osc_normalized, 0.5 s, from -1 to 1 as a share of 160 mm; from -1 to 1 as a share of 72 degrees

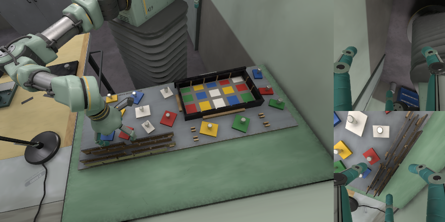R 373 -529 175, 0 0 -100, 76 -64 0, 96, tips 0 -60 147, 47 27 147, -47 27 147. L 264 158 353, -12 39 -91, 4 -92 -39, 142, tips 0 82 147, 71 -41 147, -71 -41 147. Base. Camera 690 -552 679, -41 33 -85, 75 65 -11

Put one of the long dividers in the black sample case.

[-0.011, -0.022, -0.124, 0.000, 0.000, 0.000, 0.18, 0.000, 0.079, 0.000, -0.098, -0.054, 0.000, 0.099, -0.054, 0.000, 0.000, 0.000, 0.000, 0.000, 0.000, 0.000, -1.00, 0.000, 0.000, 0.000, 0.000, 0.000, 0.000, 0.000, 0.000, 0.000, 0.000, 0.000, 0.000]
